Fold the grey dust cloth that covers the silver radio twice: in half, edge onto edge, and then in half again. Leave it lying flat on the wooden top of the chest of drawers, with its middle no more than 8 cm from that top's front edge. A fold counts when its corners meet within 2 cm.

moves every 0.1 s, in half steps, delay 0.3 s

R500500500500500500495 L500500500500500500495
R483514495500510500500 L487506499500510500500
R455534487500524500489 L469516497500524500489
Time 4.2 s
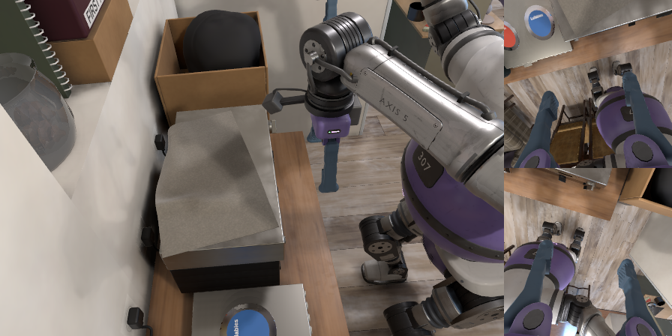C548 R537591446500600500494500600100e586557505 L525616355500600500494500600100e574573293

R436548481502534501500 L455524493502534501500
R433552479502536501495e467500466 L452526494502536501495
R437550479499536502500e468502464 L456524496499536502500
R439548480499536502495e464506462 L458522497499536502495
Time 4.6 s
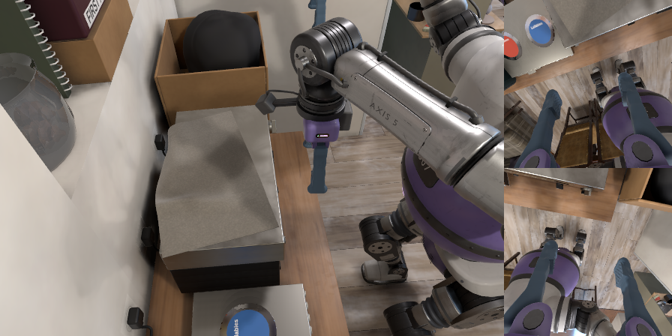C548 R527599443500600501514499599085e581558501 L518619354500600501514499599085e571576294

R436548481501534503500e455518467 L456522496501534503500
R433550479501534503494e449528471 L453524493501534503494
R434550480499536502500 L455524493502536501500
R436550481499536502495 L456524496500536500495
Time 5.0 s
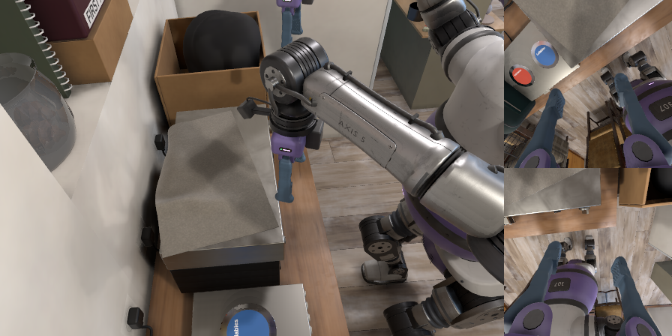C548 R513610438500600501540499592075e573560493 L508624353499600501540499592075e566581297

R437550479501536503500 L456524496499536502500
R437550479501534503494e452538464 L455524493501536503494
R436548481501534503500 L455522493501536503500
R436550481499536502495 L456522496501534503495
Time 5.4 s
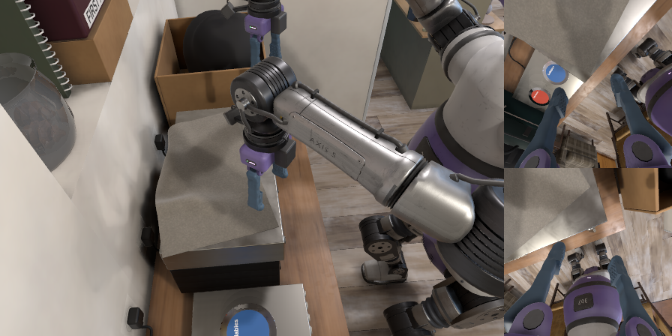C548 R500620434500600502561499579068e562566484 L499629352500600501561499579068e561586302

R437550479499536502500 L458524497499536502500
R437550479501534503500 L459526495499536502500e483516530
R438552482501534503500e460564447 L459534495501534503500e482520527
R440556482501532503500e462574448 L457542494501532503500e483528530
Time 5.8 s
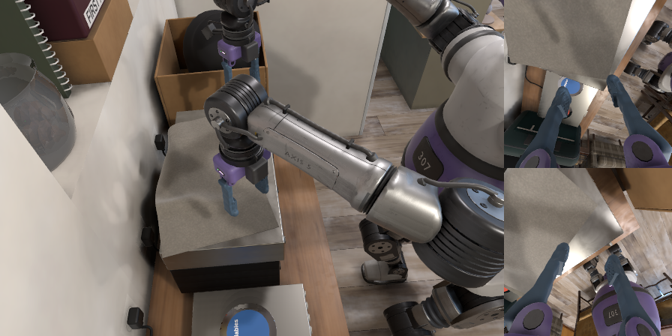C548 R486631429499600502580499560058e552575474 L489634351499600502580499560057e556591307

R444560484499530502500 L458552497500530500500e484534532
R448560484499528502500 L462556497500528500500e485534530
R460546487501522503500 L471546496501522503500
R482522492 L486522498501512503500
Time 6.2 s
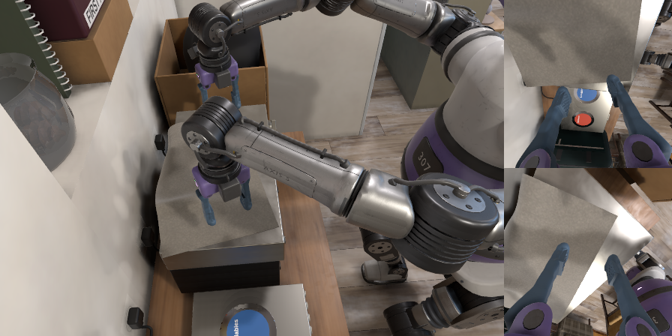C548 R473643425500600503593499538058e544591461 L480643350500600503593499538057e552597314

hold
R499498502500500500500
hold
hold
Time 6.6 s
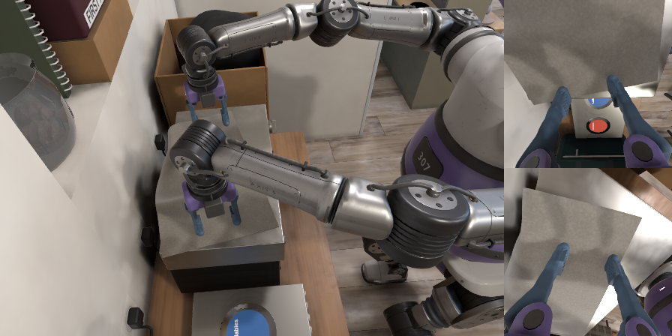C548 R468650423499600503596500528058e543599452 L476650349499600504596500528057e550601317

R500498500
R502504501 L502506501
R500520500 L500520500
R498530499 L498530499
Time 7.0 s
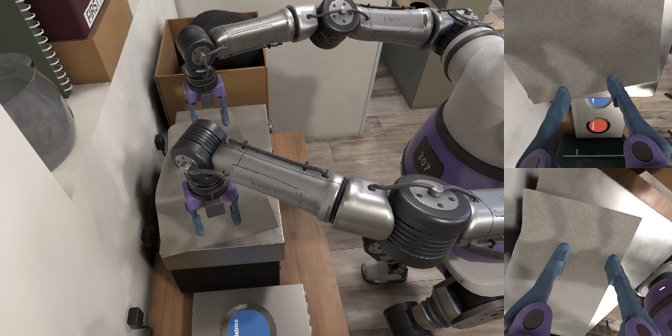C548 R468650424499600503596500528058e543600451 L476650349499600504596500528057e551601317

R500528500 L499528502
R508518501500504500500 L501518503500504500500
R525508502500510500500 L502508501500510500500
R539502502500514500497 L500504500500514500497
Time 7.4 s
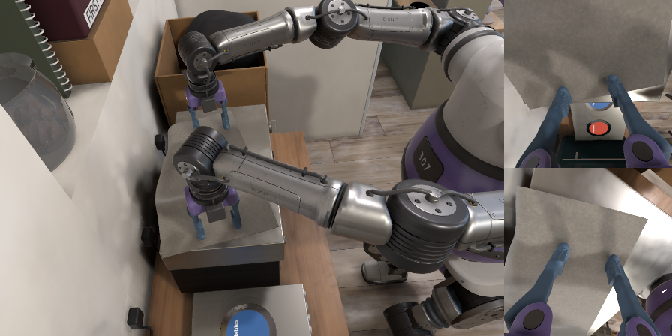C548 R468655424499600503596500528058e542601453 L476655349499600504596500528057e550604316

R545504502500516500500 L499504502500516500500
R545504502500518500500e511470555 L499504502500518500500
R543504501500518500500e511482551 L499504502498518499500
R528494501500514500500e509484530 L499504502498514499500
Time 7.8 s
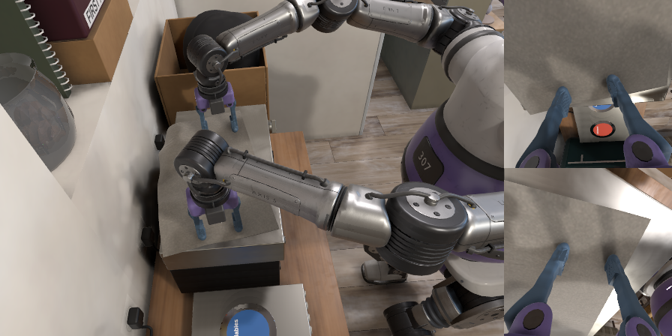C548 R475655424499600504598500519055e544593463 L476655350499600504598500519056e550604316

R501474498
R471466496
R451480496
R441496496
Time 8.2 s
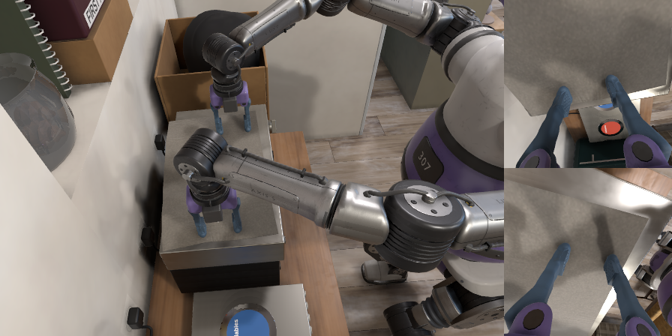C548 R480653424499600504600500509054e545589469 L476655350500600503600500509055e550604317

R456502496
R482502496
hold
hold
